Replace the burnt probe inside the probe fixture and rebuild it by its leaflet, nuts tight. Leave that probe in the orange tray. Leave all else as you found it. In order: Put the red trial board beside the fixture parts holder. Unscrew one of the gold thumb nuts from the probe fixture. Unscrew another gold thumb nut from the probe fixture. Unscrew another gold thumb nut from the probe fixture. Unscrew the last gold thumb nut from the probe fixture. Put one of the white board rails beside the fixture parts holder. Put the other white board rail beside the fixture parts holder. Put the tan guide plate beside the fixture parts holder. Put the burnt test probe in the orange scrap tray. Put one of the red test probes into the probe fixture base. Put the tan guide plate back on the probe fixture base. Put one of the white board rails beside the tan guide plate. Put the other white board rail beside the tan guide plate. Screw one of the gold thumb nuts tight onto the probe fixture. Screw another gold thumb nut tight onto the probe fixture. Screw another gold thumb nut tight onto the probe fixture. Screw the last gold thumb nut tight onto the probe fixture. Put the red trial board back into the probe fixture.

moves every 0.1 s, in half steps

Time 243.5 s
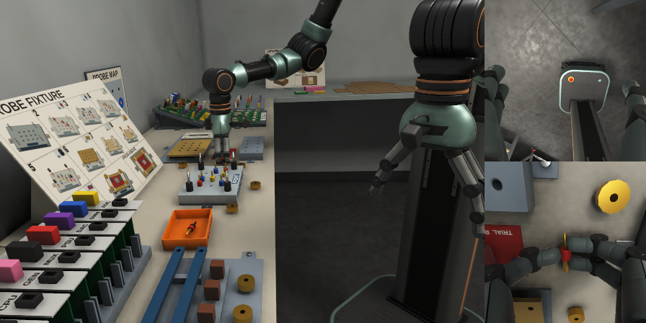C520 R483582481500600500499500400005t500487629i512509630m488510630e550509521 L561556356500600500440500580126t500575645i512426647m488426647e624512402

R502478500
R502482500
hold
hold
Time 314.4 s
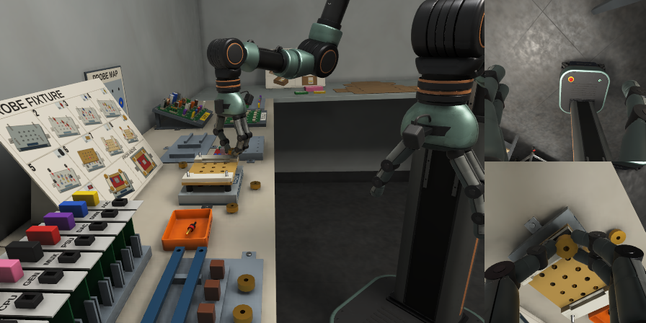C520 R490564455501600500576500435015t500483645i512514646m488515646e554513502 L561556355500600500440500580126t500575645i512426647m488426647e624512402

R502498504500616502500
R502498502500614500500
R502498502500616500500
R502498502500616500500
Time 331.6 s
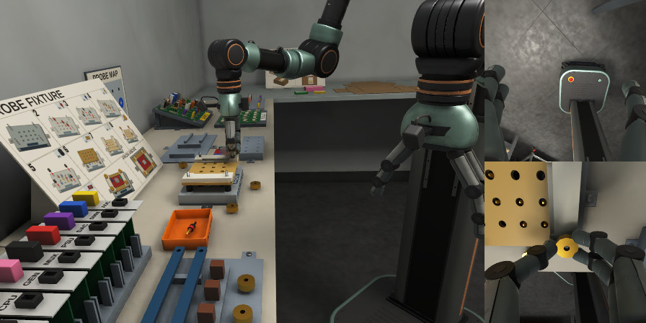C520 R490564454500600500514500599015t500483644i512515646m488515646e555513502 L561556355500600500440500580126t500575645i512426647m488426647e624512402

R500496502500614500500
R502496502500582500500
R502496502500536500500
hold
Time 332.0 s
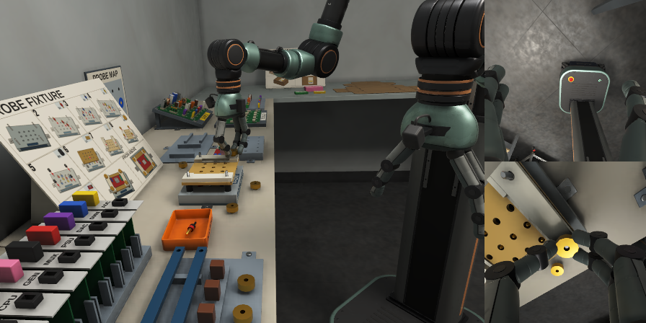C520 R490564454500600500565500576015t500484644i512515646m488515646e554513502 L561556355500600500440500580126t500575645i512426647m488426647e624512402

hold
R502496502500500500500
hold
Rt500513494i500490496m500490496
Rt500503499i500498499m500498499
Rt500499500i500501500m500501500
Rt500498500i500502500m500502500
R502496500500496500500t500497500i500503500m500503500
R502498500500488500500
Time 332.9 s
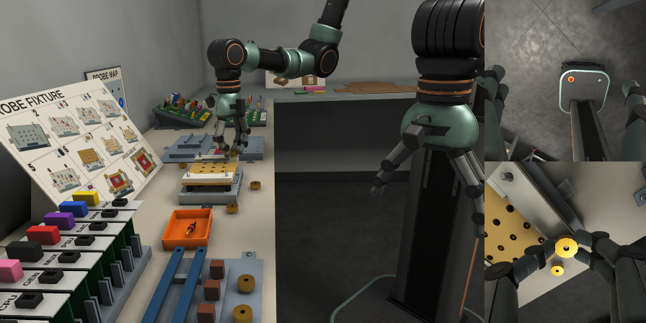C520 R490564455500600500565500576020t500480645i512518646m488517646e554513502 L561556355500600500440500580126t500575645i512426647m488426647e624512402

R502498500500468500500
R504498499500432500500m500502500
R504498499500402500500i500501500m500502500
R504498499500388500500
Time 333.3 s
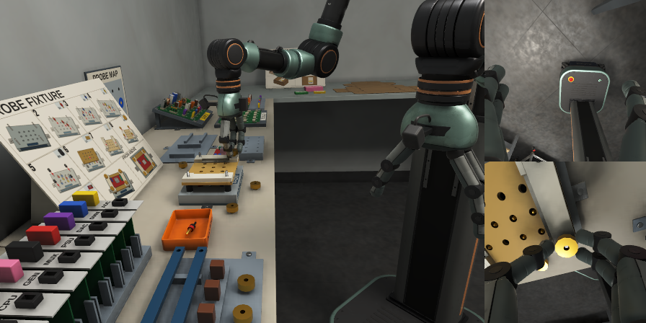C520 R490564454500600500524500597023t500479645i512519646m488520646e554513501 L561556355500600500440500580126t500575645i512426647m488426647e624512402

R504498501500386500500t500499500i500502500
R504498501500386500500m500501500
R504498501500386500500
R504498501498386500500i500501501
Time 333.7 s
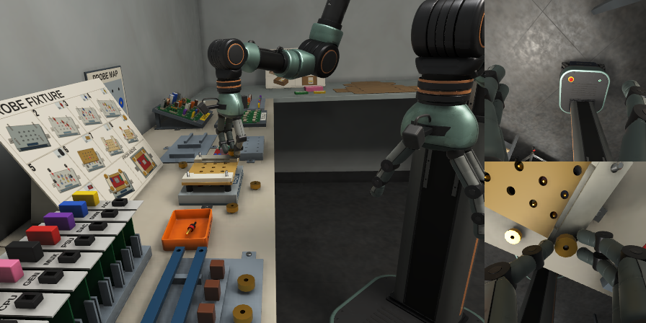C520 R491564455500600500444500583026t500478645i512521646m488521646e555513501 L561556355500600500440500580126t500575645i512426647m488426647e624512402

R504498501498382500500t500499501
R502498502500384500500
R502498502500384502500
R502498502500384500500
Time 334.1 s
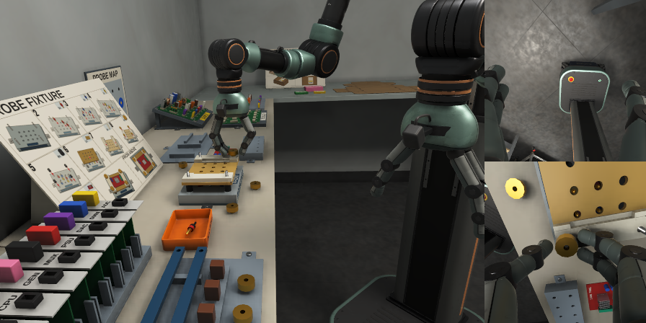C520 R491564455500600500401500512027t500477646i512522647m488521646e555513502 L561556355500600500440500580126t500575645i512426647m488426647e624512402

R502498502500386500500
R500498502500384500500
R500498502500386500500
R500498502500386500500
